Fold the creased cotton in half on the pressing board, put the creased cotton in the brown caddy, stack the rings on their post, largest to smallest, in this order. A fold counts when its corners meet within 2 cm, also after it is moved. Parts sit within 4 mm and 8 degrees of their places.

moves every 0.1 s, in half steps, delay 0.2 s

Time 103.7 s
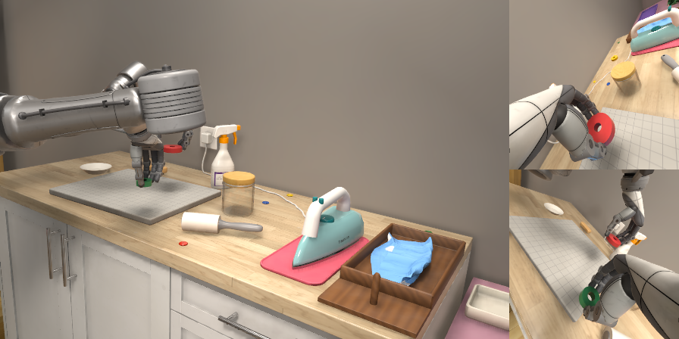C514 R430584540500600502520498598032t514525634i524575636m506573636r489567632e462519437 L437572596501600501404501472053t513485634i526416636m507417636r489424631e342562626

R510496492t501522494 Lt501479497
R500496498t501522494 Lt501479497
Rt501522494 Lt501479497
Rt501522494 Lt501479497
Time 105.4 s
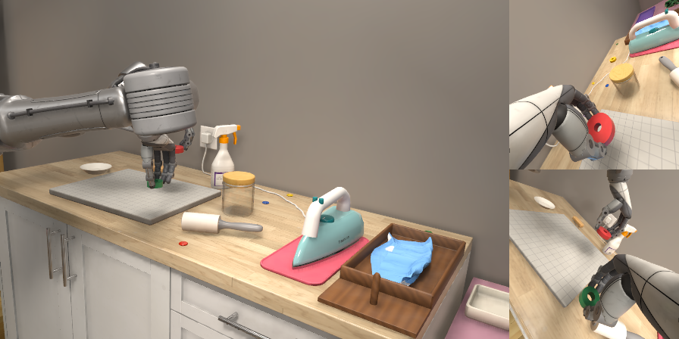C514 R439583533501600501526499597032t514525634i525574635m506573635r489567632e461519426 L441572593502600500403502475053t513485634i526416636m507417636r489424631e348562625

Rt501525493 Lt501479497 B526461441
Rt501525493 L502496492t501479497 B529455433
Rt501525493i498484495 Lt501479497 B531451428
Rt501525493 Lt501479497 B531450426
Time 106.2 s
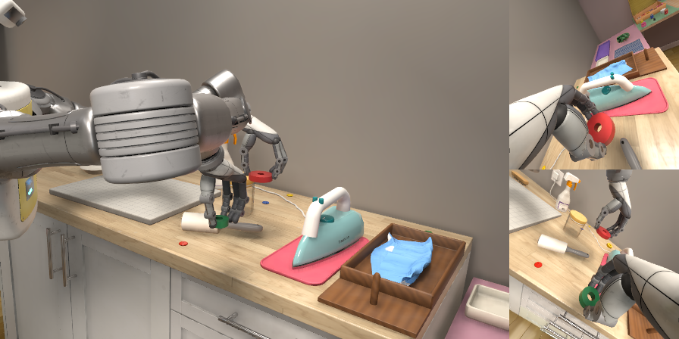C514 R486583468501600501559498581032t514525634i525574635m506573635r489567632e468519366 L509572523501600500401501511053t513485634i526416636m507417636r489424631e427562591

Rt502525493 Lt501479497 B516477464
Rt502525493i498483495 Lt501479497 B509487479
Rt502525493 Lt501479497
Rt502525493 Lt501479497
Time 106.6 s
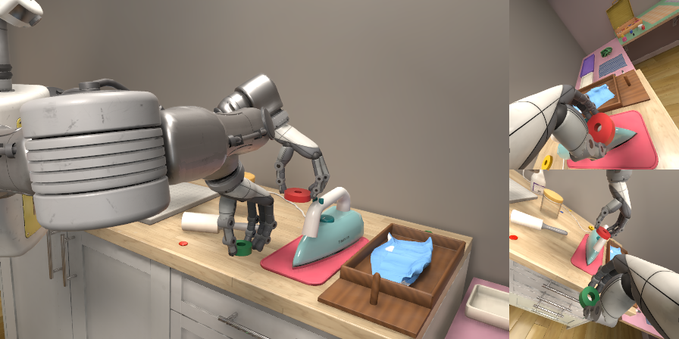C514 R496583440501600502569498573032t514525634i525574635m506573635r489567632e465519339 L527572492501600501403501523053t513485634i526416636m507417636r489424631e457562568

Rt502525493 Lt501479497
Rt502525493 Lt501479497
Rt502525493 L502498494500502500500t501479497
Rt502525493 Lt501479497
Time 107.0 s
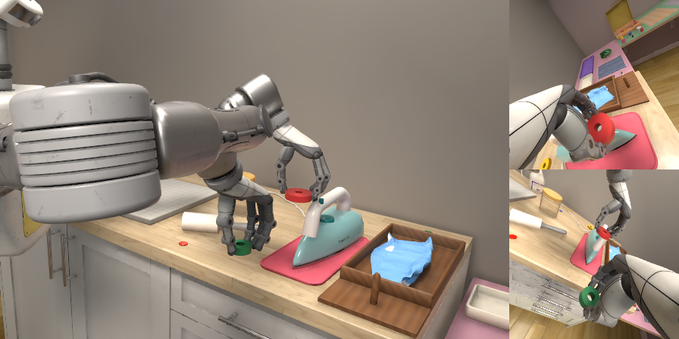C514 R496583441501600501569498572032t514525634i525574635m506573635r489567632e465519337 L526572492501600500403501524053t513485634i526416636m507417636r489424631e459562566

R496498502t502525493 Lt501479497
Rt502525493 Lt501479497
Rt502525493 Lt501479497
Rt502525493 Lt501479497
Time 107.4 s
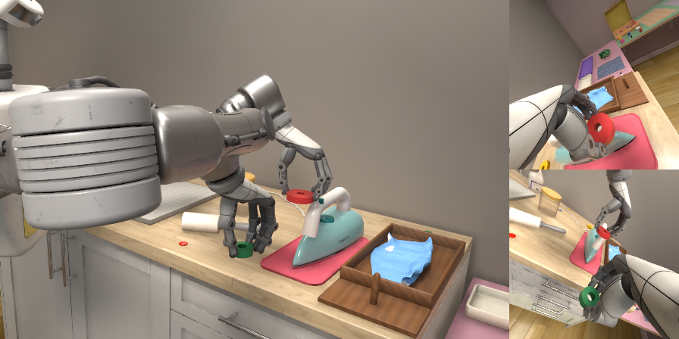C514 R496583440501600501569498572032t514525634i525574635m506573635r489567632e464519336 L527572491501600500403501525053t513485634i526416636m507417636r489424631e459562565

Rt502525493 L500496498t501479497
Rt502525493 L504496492500502500500t501479497
Rt502525493 L512496484500504500500t501479497
Rt502525493 L524496472500508500500t501479497
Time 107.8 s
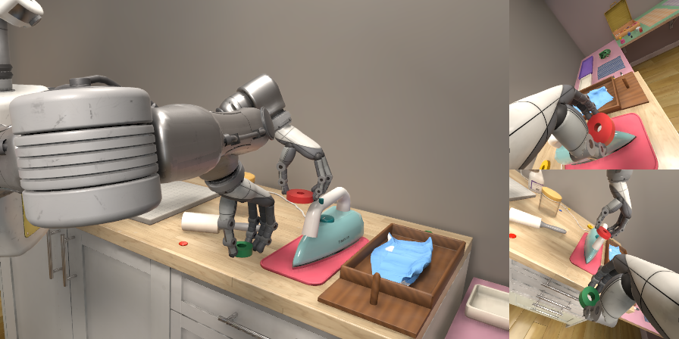C514 R496583440501600501569498572032t514525634i525574635m506573635r489567632e465519336 L527572491501600500403501525053t513485634i526416636m507417636r489424631e459562565

Rt502525493 L536496460500512498500t501479497
R498498496t502525493 L546496448498514498500t501479497
R496498492t502525493 L552498440498516498500t501479497
R496496490t502525493 L556504434500516500500t502479497
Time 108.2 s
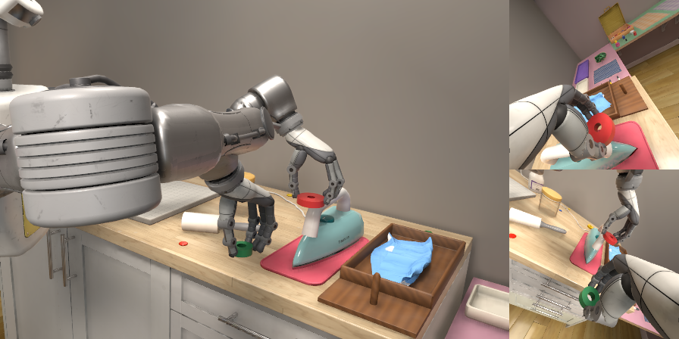C514 R496583440501600501569499572032t514525634i525574635m506573635r489567632e464519336 L535572482501600500406501533053t513485634i526416636m507417636r489424631e464560557

R496496488500502500500t502525493 L558508434500518498500t502479497
R496496488t502525493 L558514434498518498500t502479497
R494496490t502525493 L556522438498518498500t502479497
R496496494t502525493 L554526440498518498500t502479497
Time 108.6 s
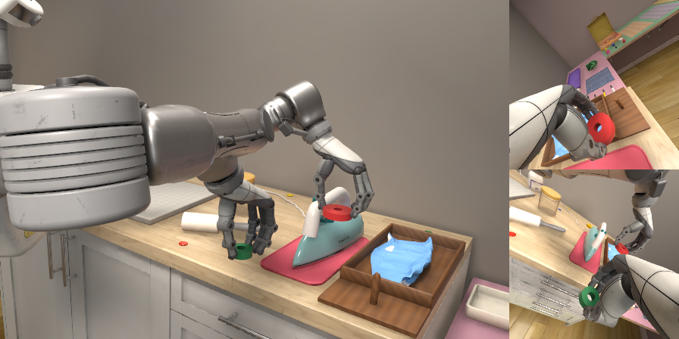C514 R496583437501600501570499572032t514525634i525574635m506573635r489567632e463519335 L546574470500600500410500543053t513485634i526416636m507417636r489424631e469557546

Rt502525493 L548528446500516496500t502479497
Rt502525493 L540524454500512496500t502479497
R496498502t502525493m500493498 L530518466498510496500t502479497
Rt502525493 L518510478498506498500t502479497
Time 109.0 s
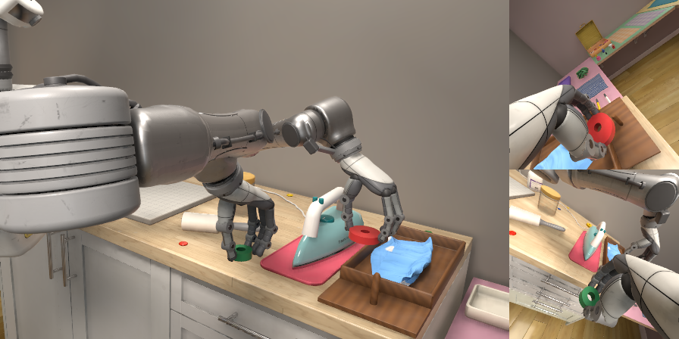C514 R496583436501600501570499572032t514525634i525574635m506573635r489567632e461519333 L558581457500600500416500554053t513485634i526416636m507417636r489424631e473555530

Rt502525493 L510504488500504498500t502479497
R496496502t502525493 L502498496500502498500t502479497
Rt502525493 Lt502479497
Rt502525493 Lt502479497
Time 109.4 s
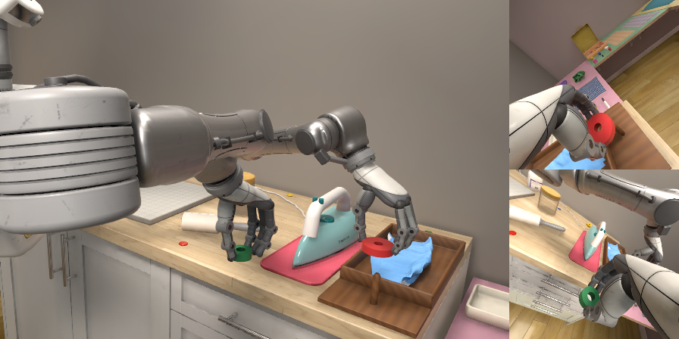C514 R496583436501600501570499572032t514525634i525574635m507573635r489567632e461519333 L562583452501600500418501558053t513485634i526416636m507417636r489424631e474553521

Rt502525493 Lt502479497
Rt502525493 L496498500t502479497
Rt502525493 L496500496t502479497
Rt502525493 L496506490t502479497
Rt502525493 L496512484t502479497
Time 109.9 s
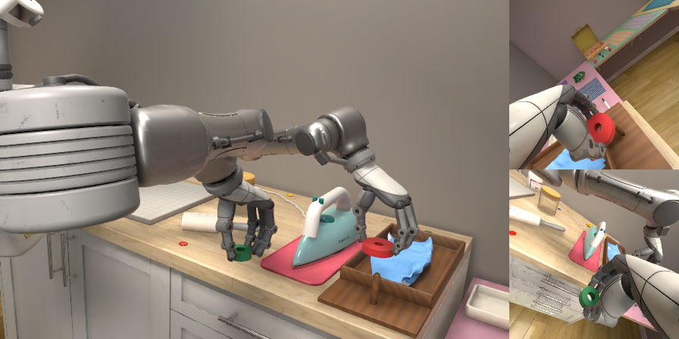C514 R496583436501600501570499572032t514525634i525574635m507573635r489567632e461519333 L562584452501600499418501558053t513485634i526416636m507417636r489424631e474554521

Rt502524493 L496520480t502479497m499508498
Rt502524493 L496522482t502479497
Rt502525493 L496522486t502479497
Rt502525493 L494522494t502479497
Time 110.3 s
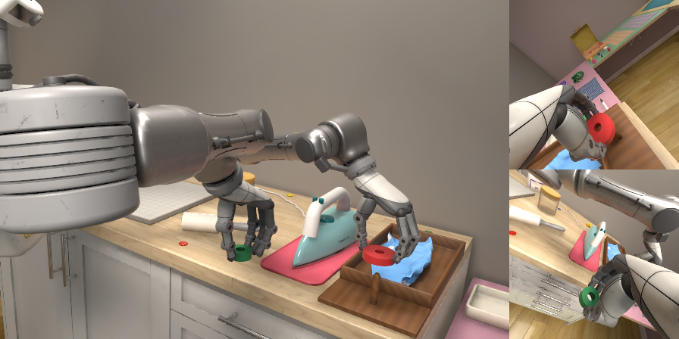C514 R496583436501600501570499572032t514525634i525574635m507573635r489567632e461519333 L562587448501600499418501558053t513485634i526416636m507417636r489424631e473555518

Rt502524493 L494524500t502479497
Rt502524493 L496526502t502478497
Rt502524493 L496528502t502478497
Rt502524493 L496532502t502479497
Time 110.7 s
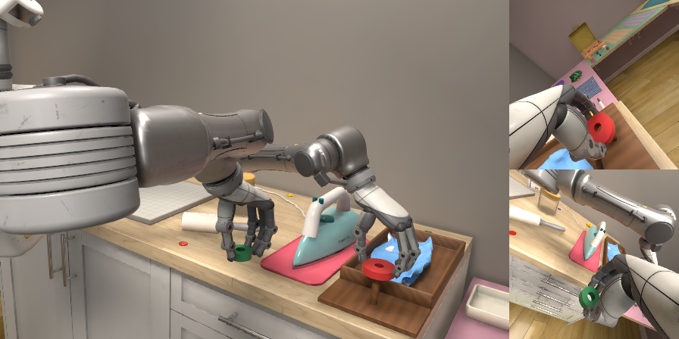C514 R496583436501600501570499572032t514525634i525574635m507573635r489567632e461519333 L562593446501600499418501558052t513485634i526416636m506417636r489424631e473558517

Rt502524493 L496534502t502479497
Rt502524493 L496536502t502479497
Rt502524493 L496532502t502479497e498510492
Rt502524493 L496530502t502479497
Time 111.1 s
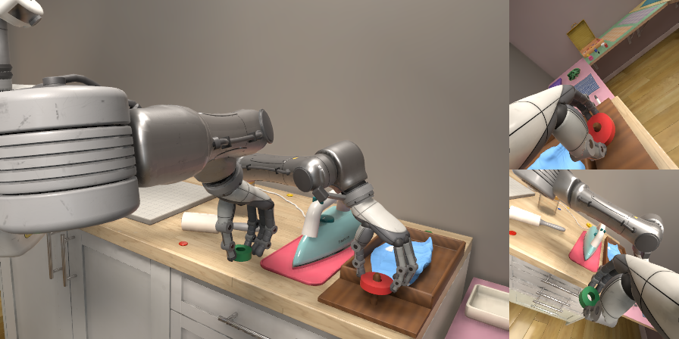C514 R496583436501600501570499572032t514525634i525574635m507573635r489567632e461519333 L562600446501600499418501558053t513485634i526416636m506417636r489424631e472562516

Rt502524493 L496522502t502479497
Rt502524493 L496512502t502479497
Rt502524493 L498502502t502479497
Rt502524493 Lt502479497
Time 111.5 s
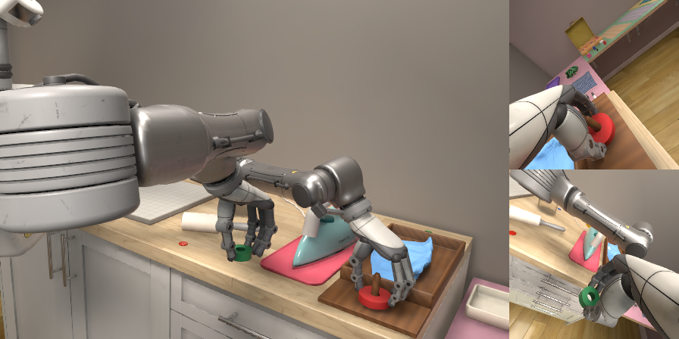C514 R496583436501600501570499572032t514525634i525574635m507573635r489567632e461518333 L562608446501600499418501558052t513485634i526416636m506417635r489424631e471565516

Rt502524493 Lt502479497m500507498
Rt502524493 Lt502479497
Rt502524493 Lt502479497
R498498502500502500500t502524493 L496498502t501487499i499508499m500504499
R502498500500504500500t502524493 Lt500498500i500501500m500501500
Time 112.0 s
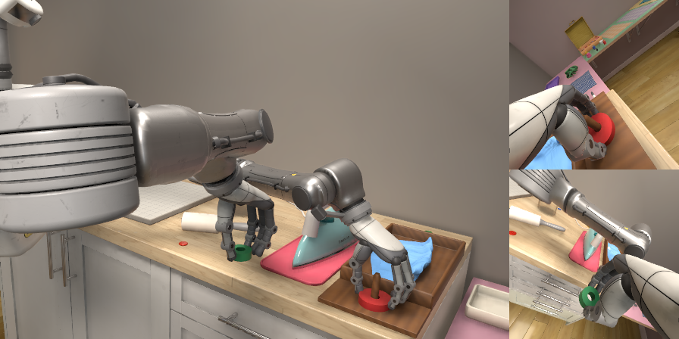C514 R496583436501600501570499572032t514525634i525574635m507573635r489567632e461518333 L562608446501600499418501558052t513486634i526416636m506417635r489424631e471566516

R508496496500510500500t502524493 L496496502t500501500i500499500m500499500r500499500
R518496492498516500500t502524493 L496494502
R528496488498522498500t502524493 L496488502i500499500m500499500r500498500
R536498484500528498500t502524493 L496480502t500501500i500499500m500499500r500498500
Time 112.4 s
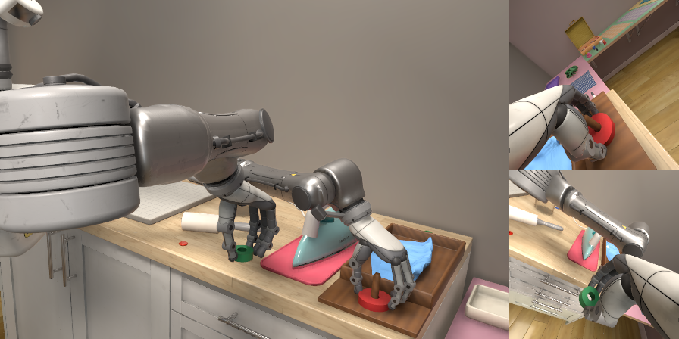C514 R497583435501600501573499568032t514525634i525574635m507573635r489567632e461518333 L562608446501600499418501558056t512488634i526415636m506416636r489423631e471566516

R540498480500534500500t503524493 L496470502t499504500i500496500m500496500r500496500
R544498478500536500500t503524493 L496460500t499506500i500493500m500492500r500490500
R546496478500536498500t503524493 L496450504t499507500i499490500m500489500r500485500
R546496478498536498500t503524493 L496442516t499508500i499490500m500489500r500484500
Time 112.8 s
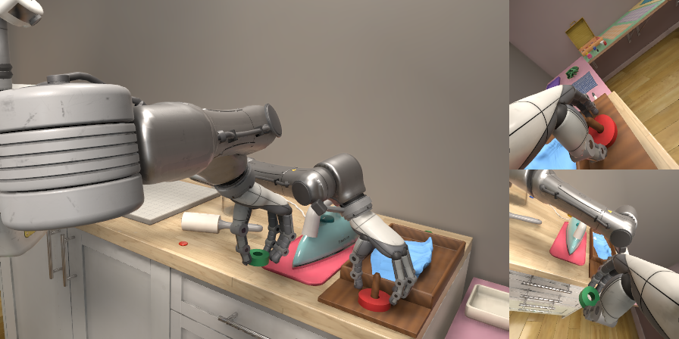C514 R505583431501600501585499553032t514525634i525574635m507573635r489567632e462518334 L562605447501600499418502558059t512489634i526413636m507414636r489420631e471564516

R542496482498534498500t503524493 L498438530500498500500t499508500i499490500m500490500r500485500
R536496486500530500500t503524493 L500442546t499505500r500491500
R528498488500524500500t503524493 L500448562500498500500
R518498490498516498500t503524493 L500450578500496500500
